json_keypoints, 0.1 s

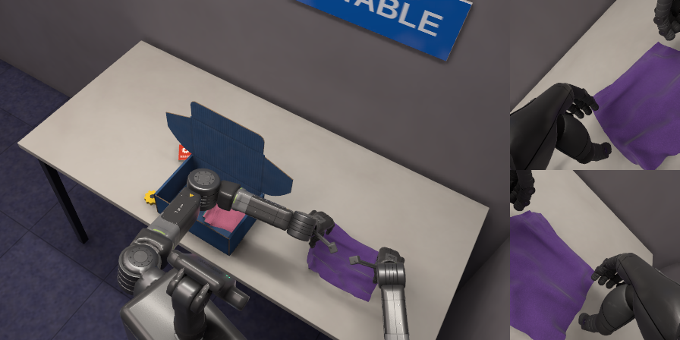R 614 -139 878, 2 1 -100, 91 41 2, 56, tips 15 10 124, 21 82 125, 4 82 125, -13 83 122, -28 85 110. L 564 59 878, 2 0 -100, -100 -7 -2, 56, tips 15 -11 125, 21 -82 125, 4 -82 125, -13 -83 122, -28 -85 109. Base. Camera -168 -320 2297, 43 40 -81, 72 -69 4
{"right": {"points": [611.5, -140.3, 997.7, 579.3, -154.7, 876.8, 649.1, -123.6, 878.7], "thumb": [14.6, 10.5, 123.9], "index": [21.1, 81.9, 125.3], "middle": [3.8, 81.9, 125.3], "ring": [-12.7, 82.8, 121.9], "little": [-27.5, 84.6, 109.6]}, "left": {"points": [561.2, 59.0, 997.8, 526.0, 56.5, 877.0, 601.4, 61.7, 878.6], "thumb": [14.9, -11.4, 124.6], "index": [21.1, -82.0, 125.5], "middle": [4.0, -82.2, 125.4], "ring": [-12.7, -83.0, 122.0], "little": [-27.9, -85.2, 109.3]}, "base": [0.0, 0.0, 0.000]}

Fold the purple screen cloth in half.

{"right": {"points": [620.5, -137.8, 983.7, 588.4, -152.4, 862.8, 657.9, -120.7, 864.7], "thumb": [14.5, 10.8, 123.9], "index": [21.0, 82.4, 125.3], "middle": [3.8, 82.0, 125.3], "ring": [-12.7, 82.3, 121.9], "little": [-27.4, 84.6, 109.7]}, "left": {"points": [568.6, 61.0, 983.5, 533.3, 58.5, 862.7, 609.0, 63.7, 864.3], "thumb": [14.7, -10.8, 124.8], "index": [21.1, -82.5, 125.5], "middle": [4.0, -82.3, 125.4], "ring": [-12.7, -83.2, 122.1], "little": [-27.8, -84.6, 109.3]}, "base": [0.1, 0.0, 0.000]}
